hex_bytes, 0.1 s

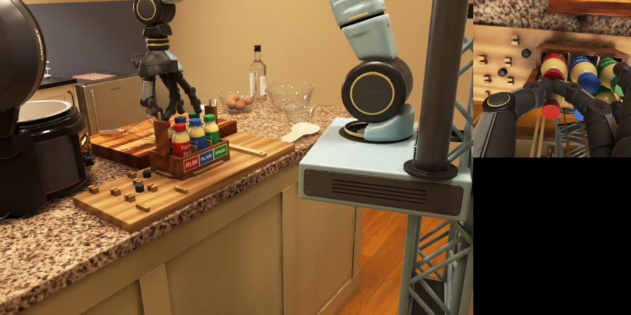R -215 282 1137, -2 100 -3, 63 4 77, 0, tips 0 -9 173, 30 93 177, 0 6 176, -30 105 170. Camera 470, -2 34 94, 100 5 0

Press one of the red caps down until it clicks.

8008007A7800800800FF18008008008008008008008008008007EA808
